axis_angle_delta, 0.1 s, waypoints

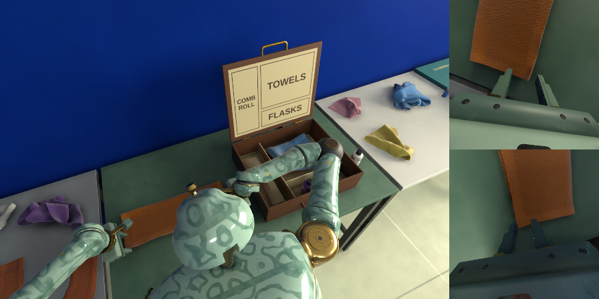R 428 -119 50, 26 21 -94, 97 -1 26, 29. L 433 277 47, 26 -20 -94, -97 -6 -26, 46. Base. Camera -30 48 924, 62 -22 -75, -38 -92 -5

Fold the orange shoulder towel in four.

right position: 1.2 -0.3 3.3; rotation: 0.22 0.97 0.07 3.5
left position: 0.8 0.1 2.6; rotation: -0.07 0.61 0.79 7.3
base: 0.0 0.0 0.0
